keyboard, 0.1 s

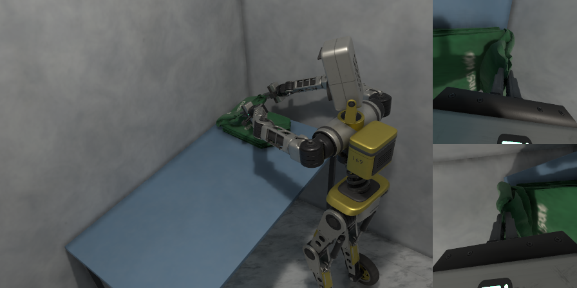R 138 1226 1980, -63 54 56, 40 84 -35, 5. L -2 1227 1822, -44 52 73, -41 -84 36, 7. Base. Camera 1404, -8 61 79, 99 13 0

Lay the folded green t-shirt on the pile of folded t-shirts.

R> d4 f6 s4 x2 L> d5 f5 s4 x3
